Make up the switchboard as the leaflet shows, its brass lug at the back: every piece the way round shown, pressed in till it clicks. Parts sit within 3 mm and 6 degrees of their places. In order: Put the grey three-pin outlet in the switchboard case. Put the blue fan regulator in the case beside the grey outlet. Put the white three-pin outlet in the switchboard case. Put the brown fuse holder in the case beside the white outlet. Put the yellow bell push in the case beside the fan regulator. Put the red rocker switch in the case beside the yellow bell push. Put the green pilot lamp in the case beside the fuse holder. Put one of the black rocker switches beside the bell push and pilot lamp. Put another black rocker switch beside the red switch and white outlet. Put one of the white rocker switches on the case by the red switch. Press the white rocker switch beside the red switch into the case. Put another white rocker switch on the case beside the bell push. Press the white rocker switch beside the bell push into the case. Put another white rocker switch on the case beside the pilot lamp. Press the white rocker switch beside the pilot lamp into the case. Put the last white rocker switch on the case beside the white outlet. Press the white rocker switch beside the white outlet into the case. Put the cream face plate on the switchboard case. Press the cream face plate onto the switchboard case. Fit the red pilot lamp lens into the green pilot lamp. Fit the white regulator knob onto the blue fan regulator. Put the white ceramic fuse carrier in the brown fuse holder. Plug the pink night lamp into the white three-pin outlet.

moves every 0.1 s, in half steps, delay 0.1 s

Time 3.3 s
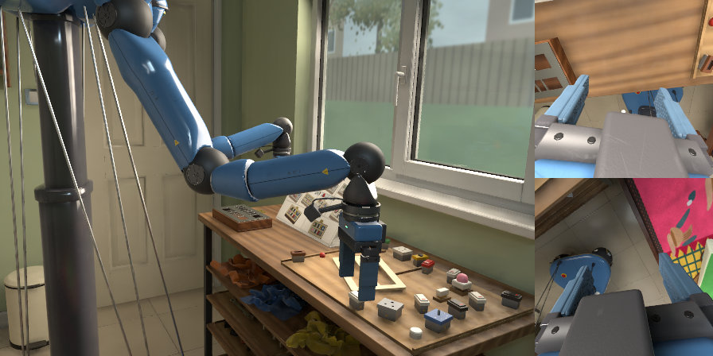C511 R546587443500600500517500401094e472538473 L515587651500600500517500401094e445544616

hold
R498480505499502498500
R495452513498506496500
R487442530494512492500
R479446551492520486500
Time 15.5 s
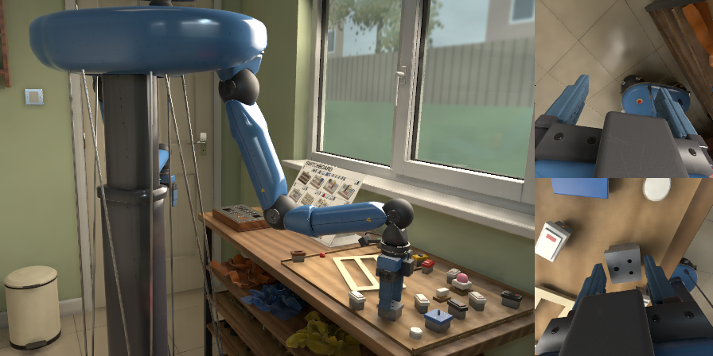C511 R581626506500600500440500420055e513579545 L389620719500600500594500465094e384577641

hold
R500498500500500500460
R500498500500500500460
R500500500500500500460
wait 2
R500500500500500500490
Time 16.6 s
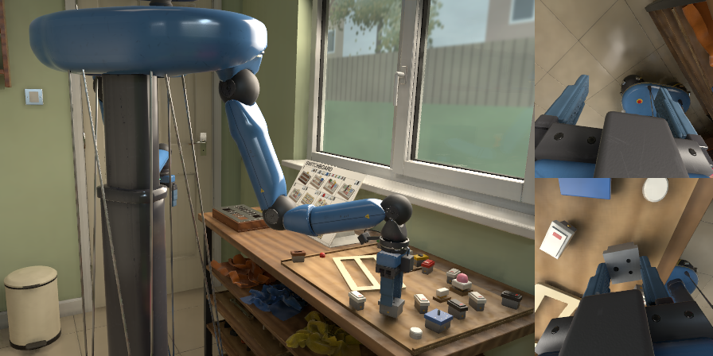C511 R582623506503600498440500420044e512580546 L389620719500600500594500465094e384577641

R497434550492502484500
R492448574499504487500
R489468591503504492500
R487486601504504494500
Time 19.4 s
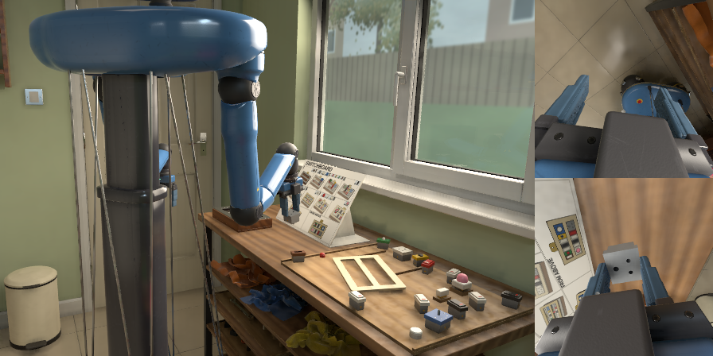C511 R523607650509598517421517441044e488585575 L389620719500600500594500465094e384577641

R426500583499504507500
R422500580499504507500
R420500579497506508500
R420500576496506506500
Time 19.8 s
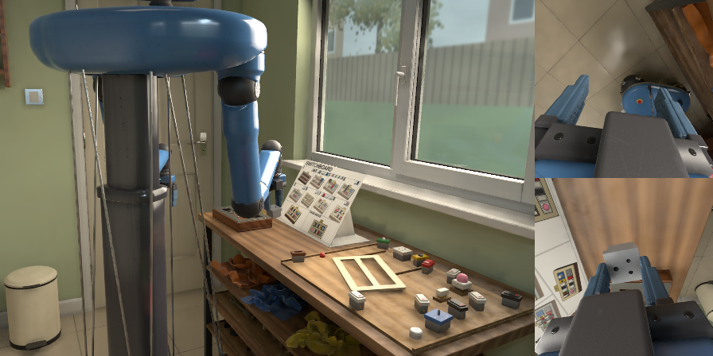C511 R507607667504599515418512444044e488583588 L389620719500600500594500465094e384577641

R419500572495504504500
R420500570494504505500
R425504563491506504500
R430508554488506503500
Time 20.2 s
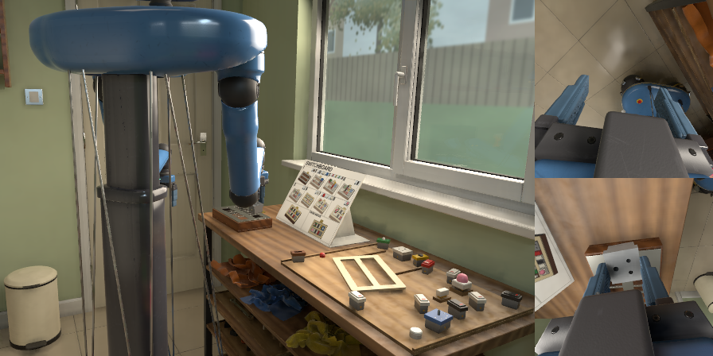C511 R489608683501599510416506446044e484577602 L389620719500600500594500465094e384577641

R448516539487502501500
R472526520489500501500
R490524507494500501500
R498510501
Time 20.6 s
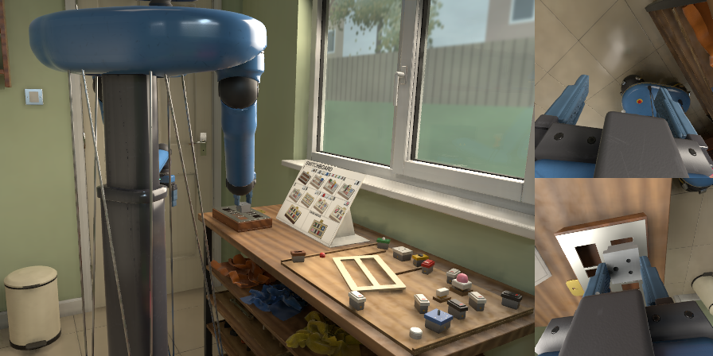C511 R477612692500600501415501448044e480571614 L389621719500600500594500465094e384577641

hold
hold
hold
R501508502500502500500
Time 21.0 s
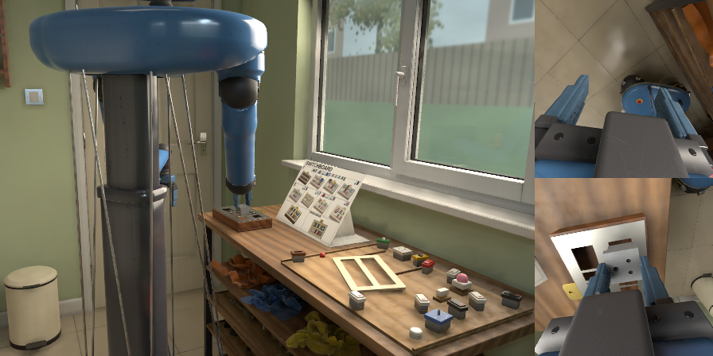C511 R477613692500600500414500448044e480571614 L389620719500600500594500465094e384577641

R502514504
R503516503
R503518501
R500520500
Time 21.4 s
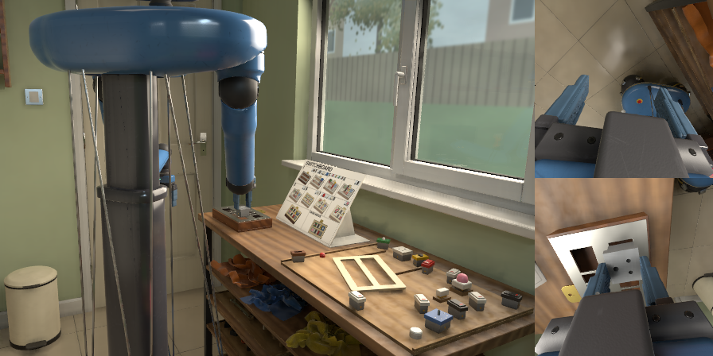C511 R477616693500600500414500449044e480571614 L389620719500600500594500465094e384577641

R500516500
R500510500
R499502498
hold
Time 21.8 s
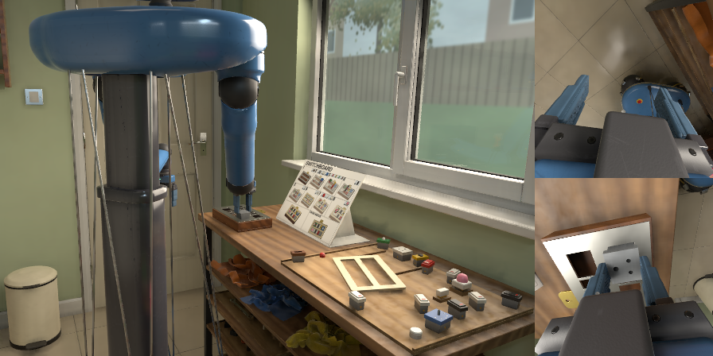C511 R478620693500600500414500449044e480571614 L389620719500600500594500465094e384577641

hold
hold
hold
R500506500
R500514500
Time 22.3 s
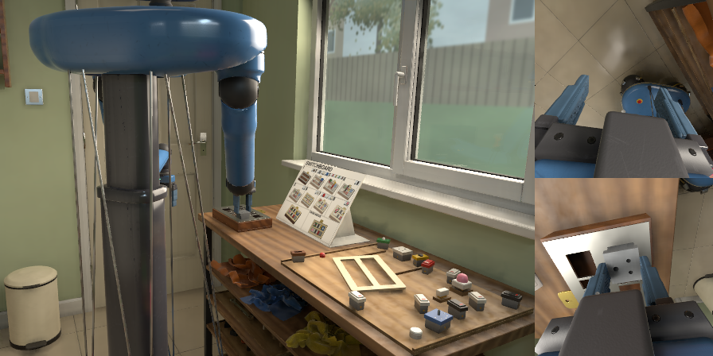C511 R477620693500600500414500449044e480571613 L389620719500600500594500465094e384577641

R500516500
R500516500
R500516500
R500516500
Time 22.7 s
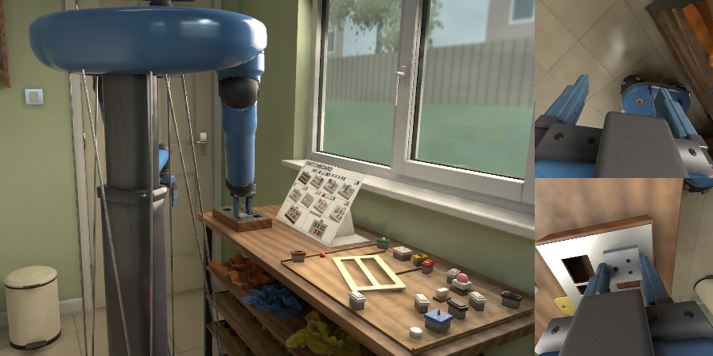C511 R477623693500600500414500449044e480571613 L389620719500600500594500465094e384577641

hold
hold
hold
R499506498
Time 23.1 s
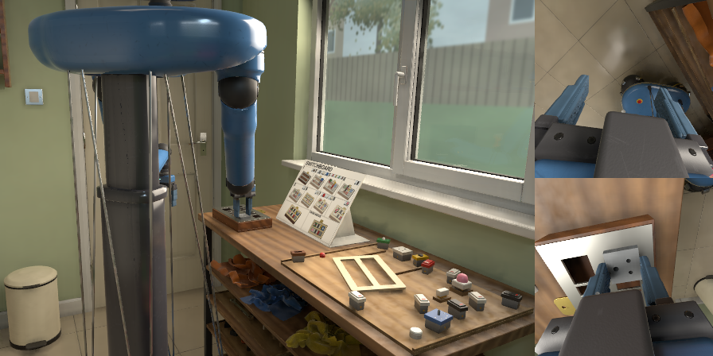C511 R478624693500600500414500449044e480571614 L389620719500600500594500465094e384577641

R499502498
R499498498
R499496498
hold
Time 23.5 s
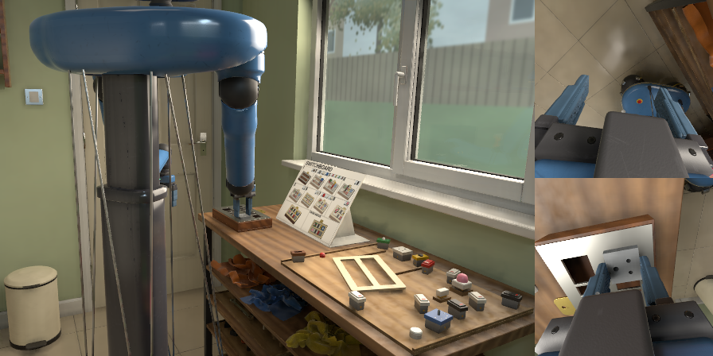C511 R478624693500600500414500449044e480571613 L389621719500600500594500465094e384577641

hold
R499496498500500500514
R499496498500500500511
hold
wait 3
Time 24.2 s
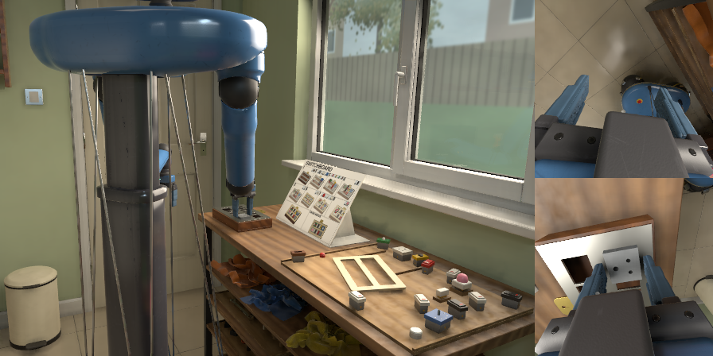C511 R477623693500600500414500449055e480571613 L389620719500600500594500465094e384577641

R502488499502500499500
R505468497506500499500
R518456483507496501500
R538458458506488499500
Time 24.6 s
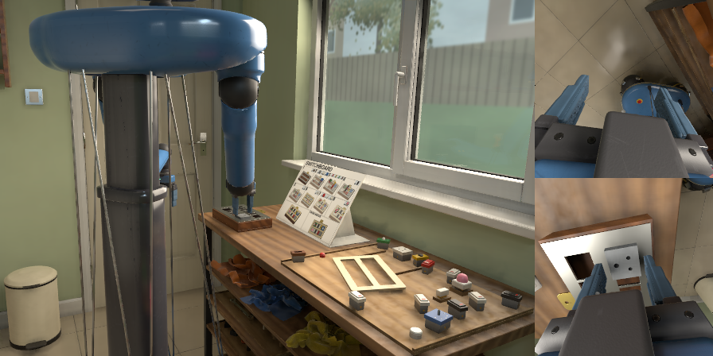C511 R478620693500600502414501449055e480572612 L389620719500600500594500465094e384577641

R555468437505482497500
R563482427505480497500
R566494423505480497500
R570500422505478496500
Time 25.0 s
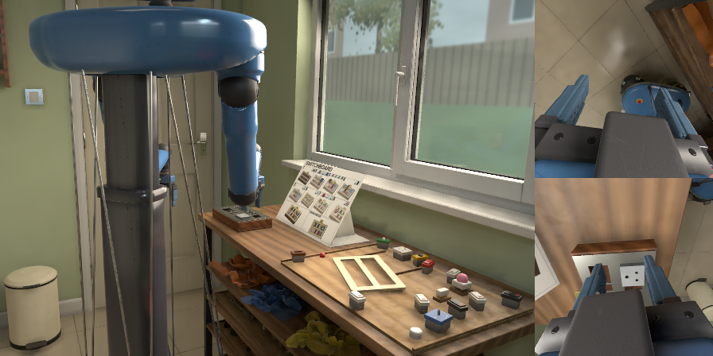C511 R489613681500600508421505439055e484578600 L389620719500600500594500465094e384577641

R571500419502478495500
R570500417501478493500
R570502417501478493500
R570502417501478493500
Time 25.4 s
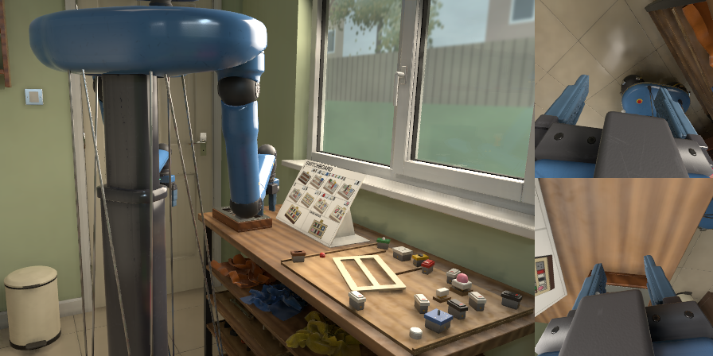C511 R504612663502599511432510427055e487584584 L389620719500600500594500465094e384577641

R570502417501478493500
R568502418498480492500
R567500416496480491500
R568500414496478491500
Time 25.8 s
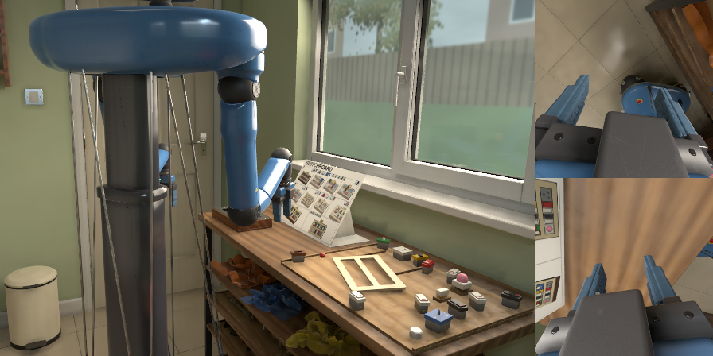C511 R519612645505599513445514417055e485586571 L389620719500600500594500465094e384577641

R568502414497478493500
R566502415494478492500
R566500413492480493500
R566500413492480493500
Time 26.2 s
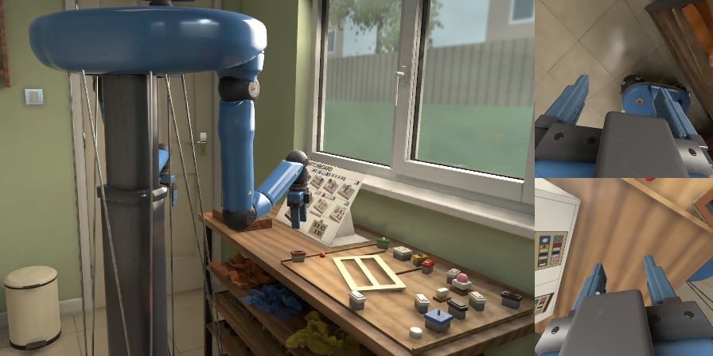C511 R534612626508599512461514409055e482586563 L389620719500600500594500465094e384577641

R566502413492478493500
R565502411490478493500
R564500409491480495500
R561500408491480495500
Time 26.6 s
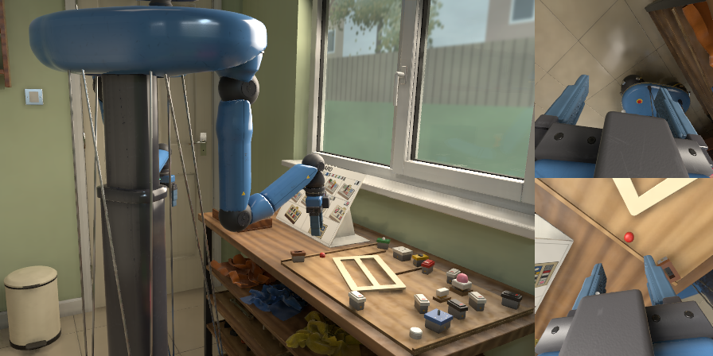C511 R548612607511599508477511403055e480586562 L389620719500600500594500465094e384577641

R561502408491478495500
R561502408489478496500
R559500407490480498500
R558500405490478498500
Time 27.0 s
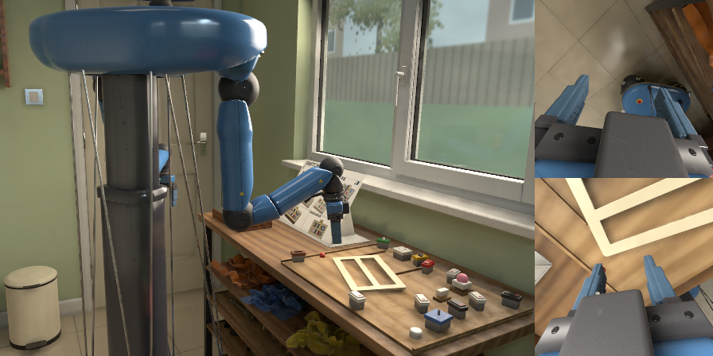C511 R561612587513599505493506400055e483586563 L389620719500600500594500465094e384577641

R557500403491478500500
R555500404491480500500
R553500405491480500500
R552500403492478502500
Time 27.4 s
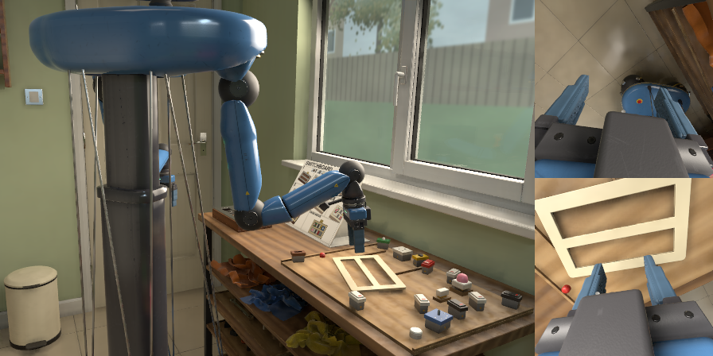C511 R573612566513599502509500400055e492586563 L389620719500600500594500465094e384577641

R552500401493478503500
R550500402494478505500
R548500403494478505500
R547500401495478504500
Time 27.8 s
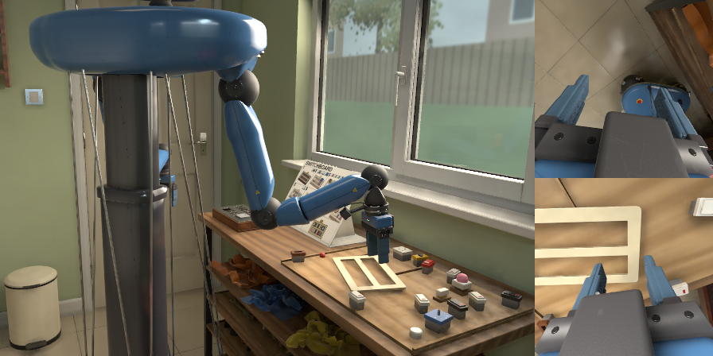C511 R584612545510599499526497404055e505583559 L389620719500600500594500465094e384577641

R545500402496478506500
R543500401496478506500
R540500400498480505500
R540500400501480506500
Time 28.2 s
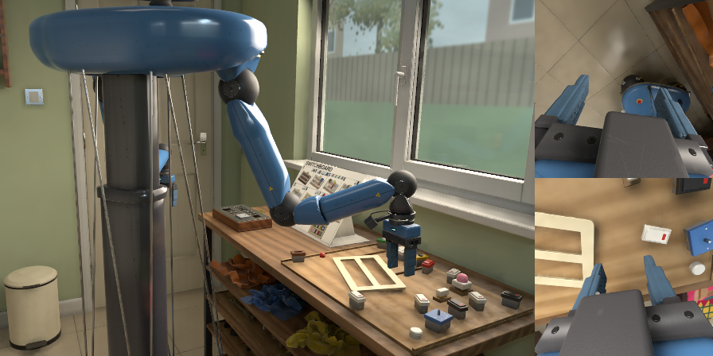C511 R594613524506600498542496409055e519578550 L389620719500600500594500465094e384577641

R537500404500478504500
R535502409499480503500
R530504420499484503500
R523508435500486504500
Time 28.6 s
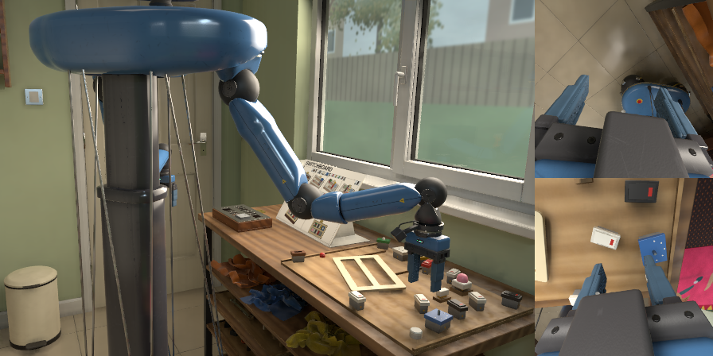C511 R602613503502600500556499417055e531568538 L389620719500600500594500465094e384577641

R515510456501490502500
R507504481500496500500
hold
hold
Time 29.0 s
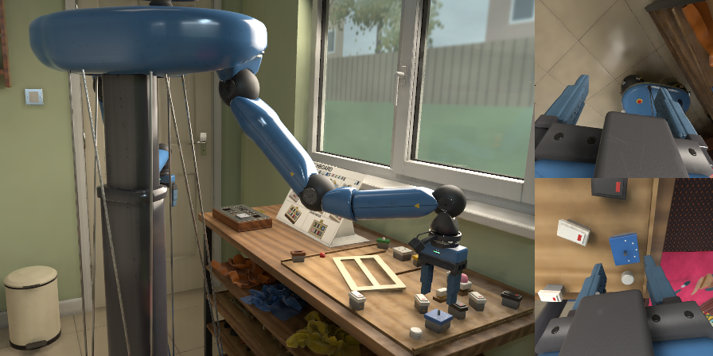C511 R605615493500600501562501421055e536562532 L389620719500600500594500465094e384577641

hold
hold
R504520500
R509538500
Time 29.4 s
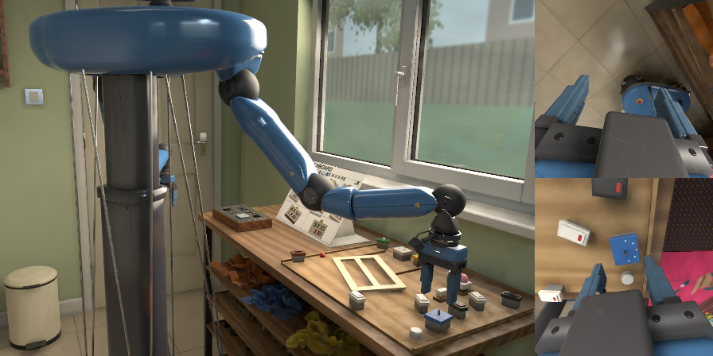C511 R605615493500600500562500421055e536562532 L389620719500600500594500465094e384577641

R507542501
R503538501
R500534500
R499528498
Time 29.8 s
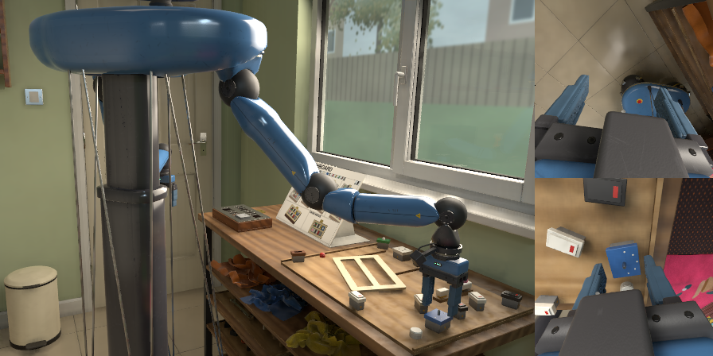C511 R607623493500600500562500421055e537561532 L389620719500600500594500465094e384577641

R499514498
hold
R500500500
hold
R498500501500502500460
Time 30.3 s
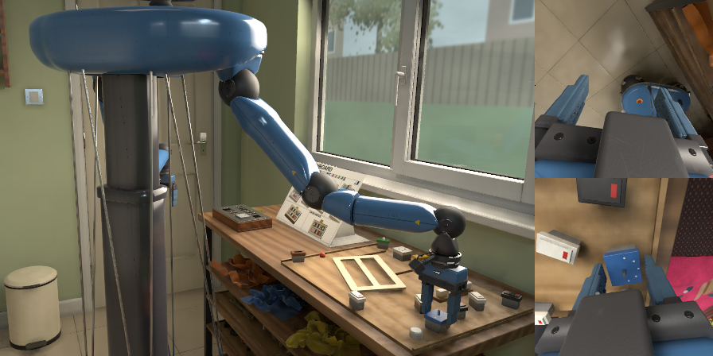C511 R607627493500600500562500421055e537560532 L389620719500600500594500465094e384577641

R500498500500502500460
R500498500500500500460
hold
R500500500500500500460
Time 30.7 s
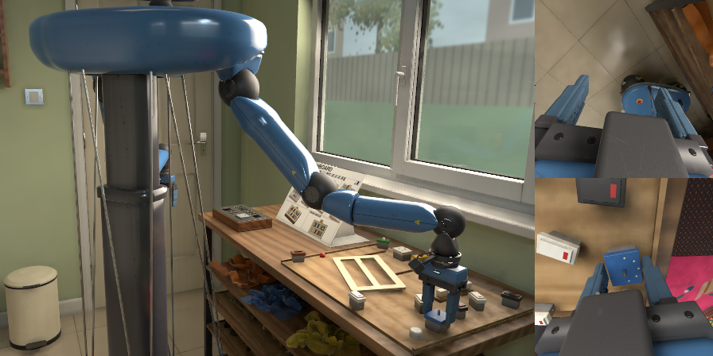C511 R607627493500600500561500421044e537561532 L389620719500600500594500465094e384577641

R500500500500500500490
R500496500500500500490
R500476500499500498490
R499452503497498495500
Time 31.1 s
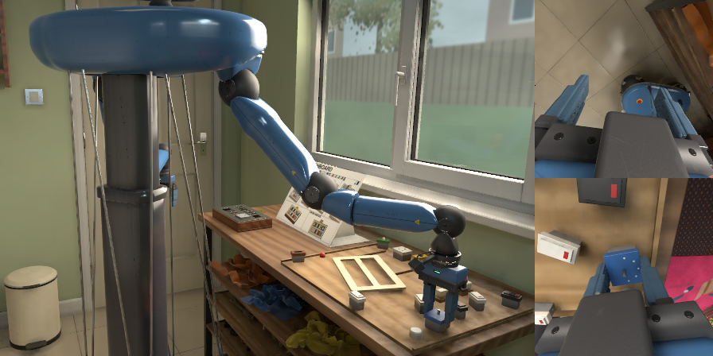C511 R607626493500600500561500421044e537561532 L389620719500600500594500465094e384577641

R492436517497496495500
R485430535498494496500
R475442556497490497500
R466458575497486497500
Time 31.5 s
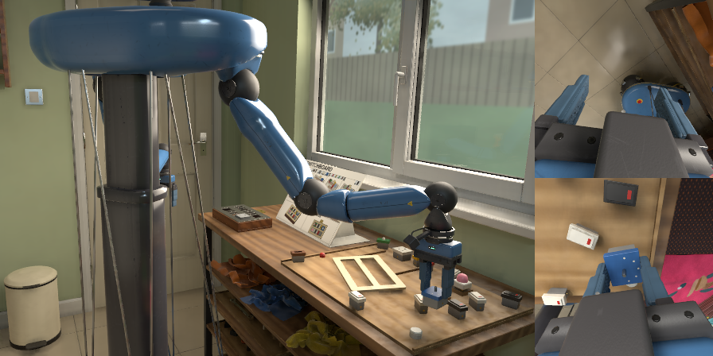C511 R605612498505600498564495423044e533566536 L389620719500600500594500465094e384577641

R461478588497482495500
R459490594497482493500
R456498597499482494500
R455500598499480494500
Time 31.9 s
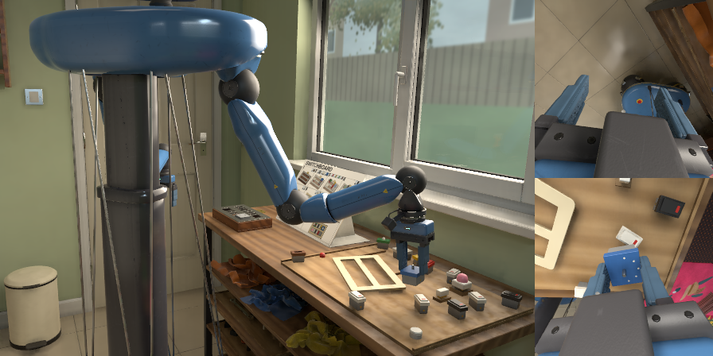C511 R596608518510599495573490432044e522575547 L389620719500600500594500465094e384577641

R455502598499480494500
R455502598499482494500
R455500598500482496500
R455500598500480496500
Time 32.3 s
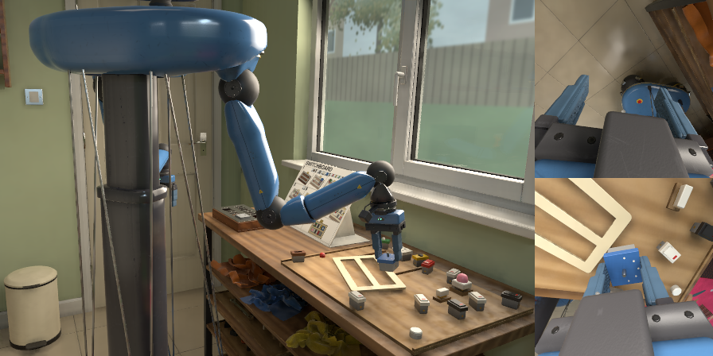C511 R586608539516599496581485444044e507582557 L389620719500600500594500465094e384577641

R455502598501480497500
R453502599502480499500
R452500597504480498500
R450500598504480498500
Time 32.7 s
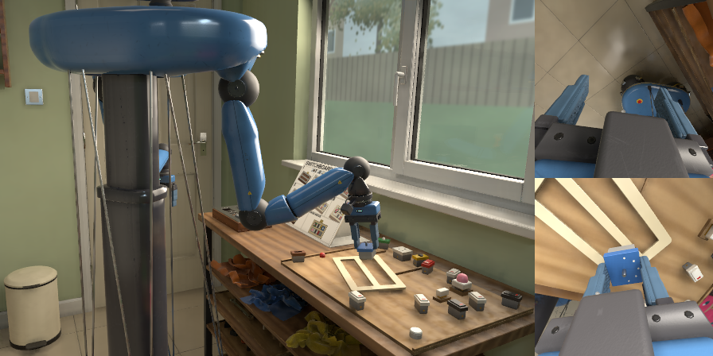C511 R576608561518598499588483456044e495585562 L389620719500600500594500465094e384577641

R450502598504480498500
R450502598504482500500
R450502598505482502500
R450502598505480502500
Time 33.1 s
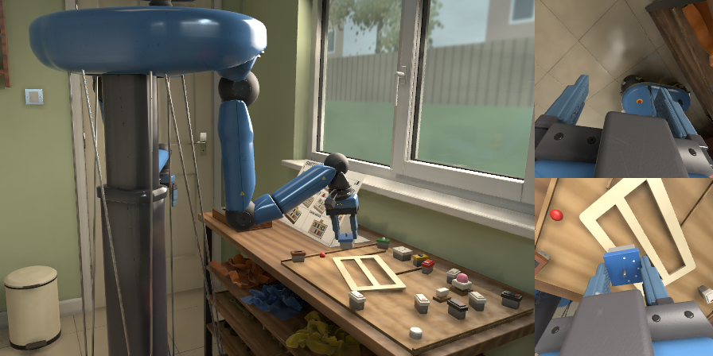C511 R564608582519598503593483469044e485586564 L389620719500600500594500465094e384577641

R450500598505480502500
R448500597503480503500
R446500598503480503500
R448500597505480502500
